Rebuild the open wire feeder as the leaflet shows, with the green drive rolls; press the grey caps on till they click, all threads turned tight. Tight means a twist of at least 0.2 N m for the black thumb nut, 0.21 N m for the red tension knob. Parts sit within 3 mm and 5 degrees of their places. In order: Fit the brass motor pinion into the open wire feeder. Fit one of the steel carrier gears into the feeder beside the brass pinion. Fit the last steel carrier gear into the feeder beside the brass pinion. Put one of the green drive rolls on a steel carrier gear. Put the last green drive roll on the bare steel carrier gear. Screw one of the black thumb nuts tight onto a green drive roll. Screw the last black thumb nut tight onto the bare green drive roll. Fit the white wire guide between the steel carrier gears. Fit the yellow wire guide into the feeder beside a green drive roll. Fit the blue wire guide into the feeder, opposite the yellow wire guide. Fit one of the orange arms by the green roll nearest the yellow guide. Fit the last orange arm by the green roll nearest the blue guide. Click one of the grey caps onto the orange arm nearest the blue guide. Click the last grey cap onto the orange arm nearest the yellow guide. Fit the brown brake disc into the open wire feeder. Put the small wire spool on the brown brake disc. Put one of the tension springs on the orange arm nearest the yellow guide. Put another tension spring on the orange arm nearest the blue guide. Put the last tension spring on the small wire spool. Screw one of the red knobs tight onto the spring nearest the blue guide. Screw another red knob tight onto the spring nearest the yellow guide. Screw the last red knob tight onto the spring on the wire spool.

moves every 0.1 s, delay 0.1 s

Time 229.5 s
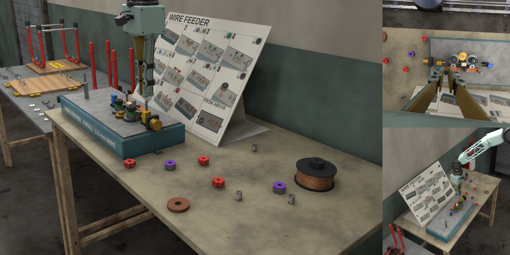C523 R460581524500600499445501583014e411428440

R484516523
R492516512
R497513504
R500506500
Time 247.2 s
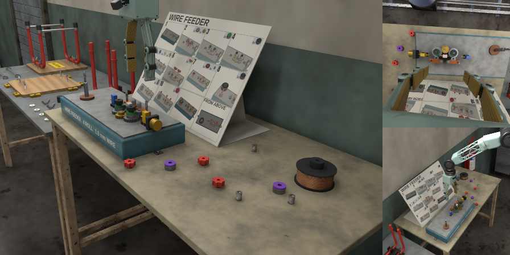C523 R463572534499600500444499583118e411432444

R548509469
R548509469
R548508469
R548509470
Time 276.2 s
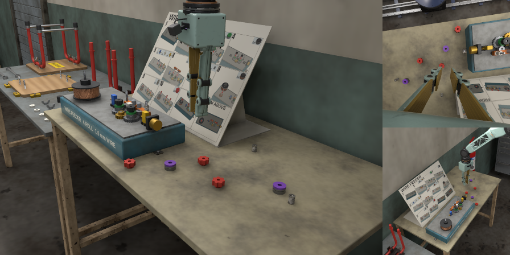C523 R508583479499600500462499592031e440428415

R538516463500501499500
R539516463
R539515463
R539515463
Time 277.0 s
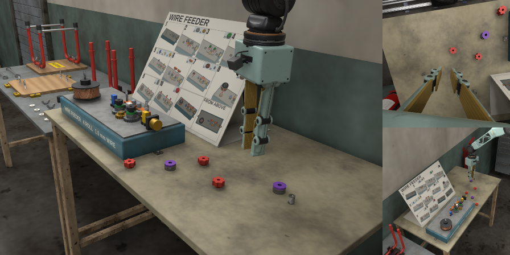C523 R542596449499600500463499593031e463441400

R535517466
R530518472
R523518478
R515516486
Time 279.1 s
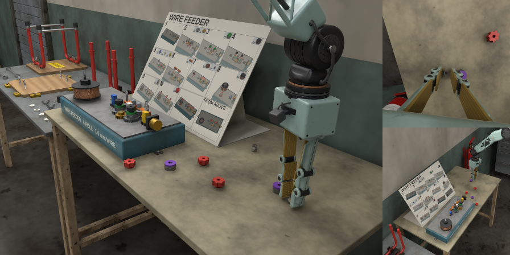C523 R559617433500600500464500593031e477457394

hold
hold
hold
hold
hold
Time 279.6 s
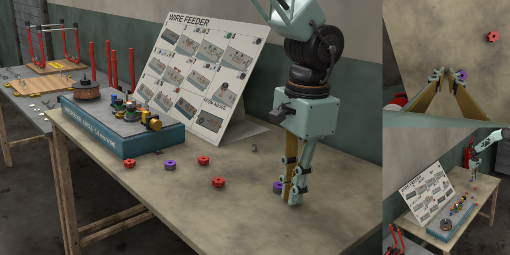C523 R559616433500600500464500593014e477457394

hold
hold
R500494501
R499485502
R495471505
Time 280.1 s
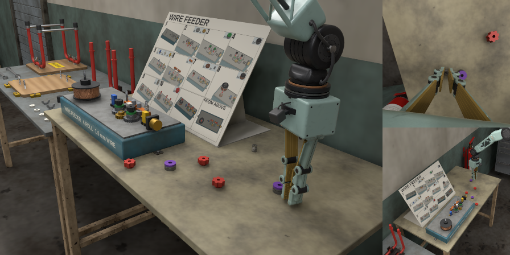C523 R559615433500600500464500593013e476455394

R490462509
R481459518
R474463527
R468470533
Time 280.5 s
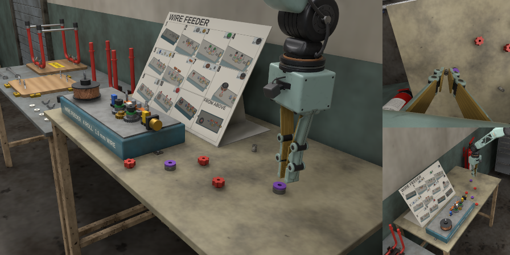C523 R554600438501600501464499593013e467443396

R464477536
R462485539499501501500
R461490540
R461492541
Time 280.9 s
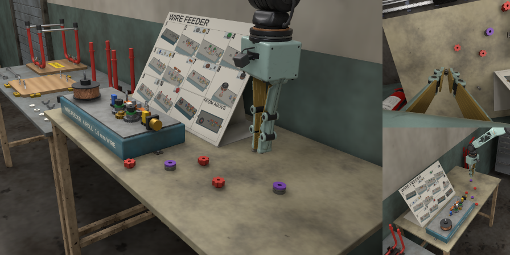C523 R538591454501600500465501594013e456435404

R460493540
R461494540
R461494540
R460494540501501502500
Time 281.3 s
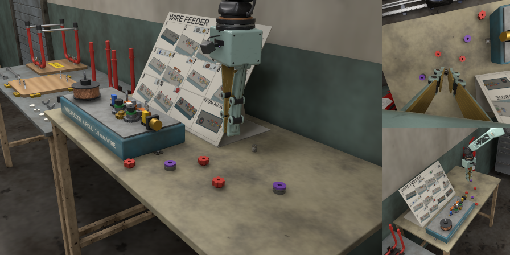C523 R521588470502600499465502594013e445431414

R460494540
R461493540
R461494540
R461493540
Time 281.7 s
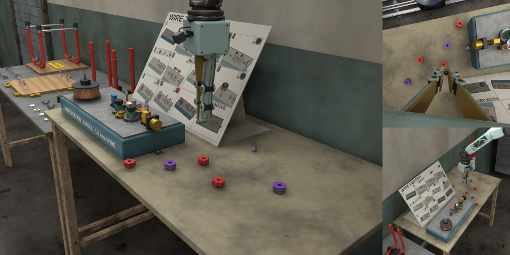C523 R504585487501600499466501594013e435429422

R461493540501501501500
R461494540
R460494540
R460494540
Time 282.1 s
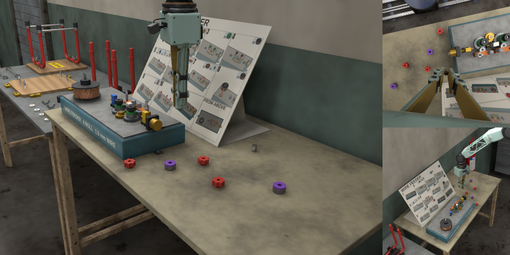C523 R487583503501600499467501594013e425428431

R460494540
R461494540
R461494540501501501500
R461493540
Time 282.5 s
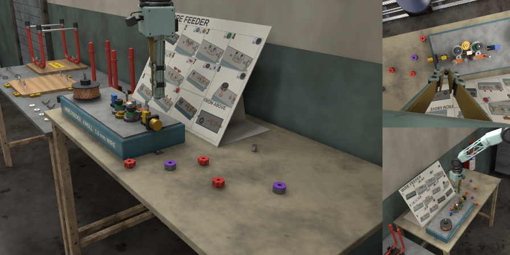C523 R470580520501600499467501594013e414430439

R461494540
R462496538
R465498536
R471503530
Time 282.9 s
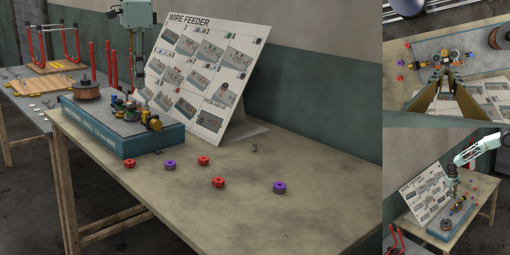C523 R453577536500600499468501595013e405433448

R478506523501501500500
R487508514
R494508506501500501500
hold
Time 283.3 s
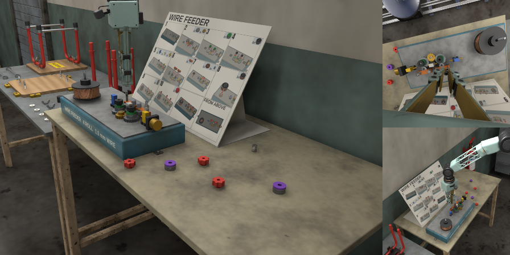C523 R445580544501600499469501595013e401436452

R500502500
hold
hold
R500503500
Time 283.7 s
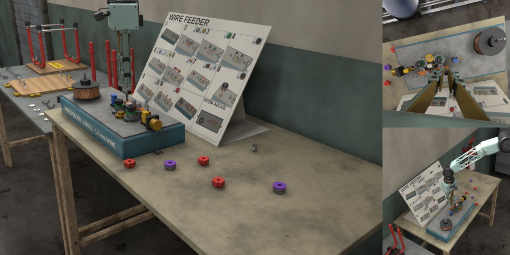C523 R445581544500600500468500595013e402436452

R500506500
R500509500
R500510500
R500507500
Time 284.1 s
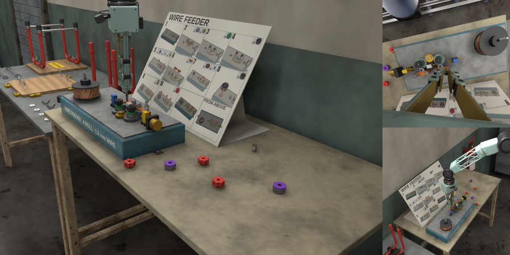C523 R445584544500600499468500595013e402438453

R500505500
hold
hold
hold
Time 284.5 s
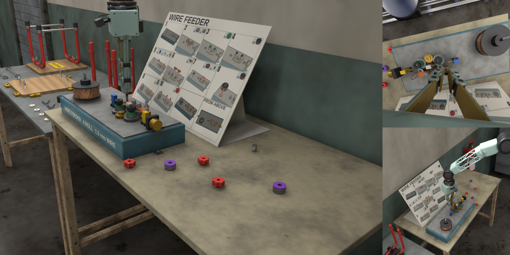C523 R445585544500600500468500595013e403438453

R500504500
R500510500
R500515500
R500515500
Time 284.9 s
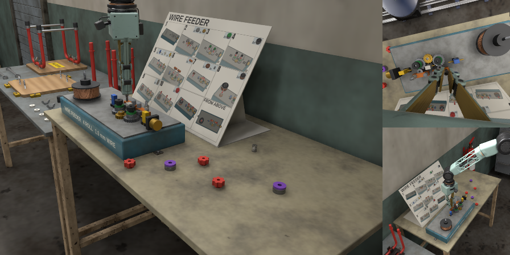C523 R445590544500600499468501595013e403440455

R500512500
R500507500
R500503500501500499500
hold
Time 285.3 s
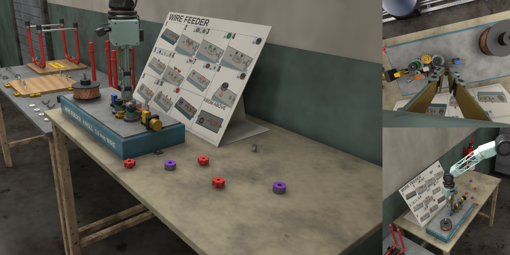C523 R445593544500600500468500595013e403442456

hold
R500500500499500500514
hold
hold
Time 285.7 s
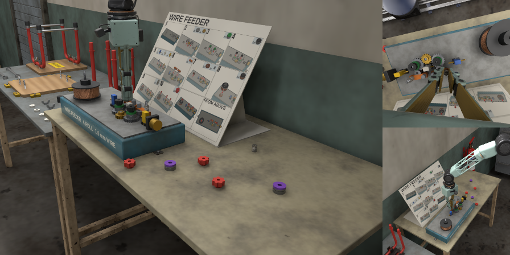C523 R445592544500600499468501595027e403442456

hold
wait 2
R500498500
R500492500
R500484499
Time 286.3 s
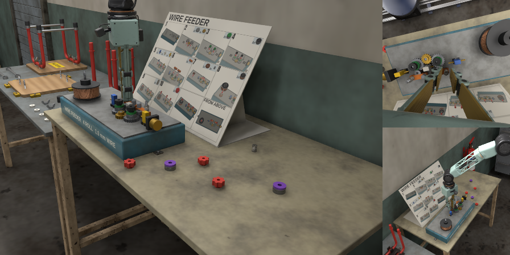C523 R445591544500600499468501595028e403441455

R502471497
R507462493
R518460484
R529466475
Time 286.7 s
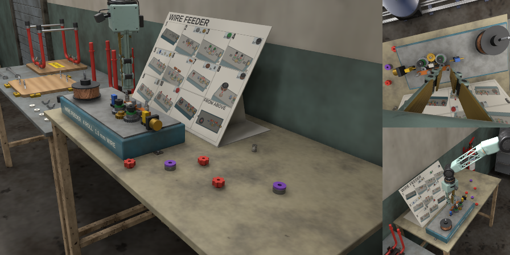C523 R448577541501600500468500595028e403433449

R538481467500501501500
R542494464500501501506
R545506464
R545511465
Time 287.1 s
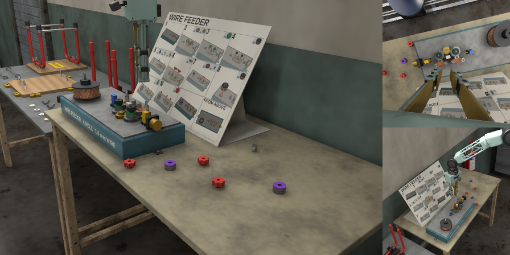C523 R468573525500600501469499595034e412428440

R545513466
R546514468499501499500
R547514470499501499500
R547514472
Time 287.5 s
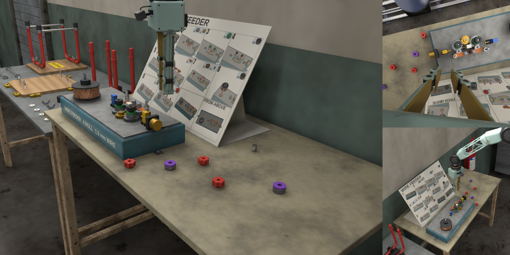C523 R485578514499600500470499595034e424431434

R549514473
R550514475499501499500
R552514478
R551515481500501499500
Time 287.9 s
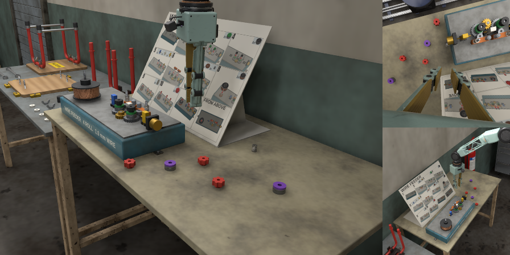C523 R506584504499600499470500596034e438439430

R553515485
R554515488500501498500
R555517493
R553519498500501498500
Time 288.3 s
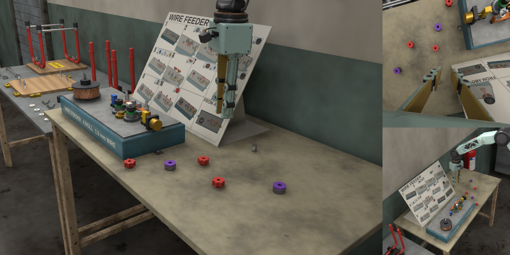C523 R529590499498600499471500596034e452453429

R549524503
R541529505
R528531505
R515530505
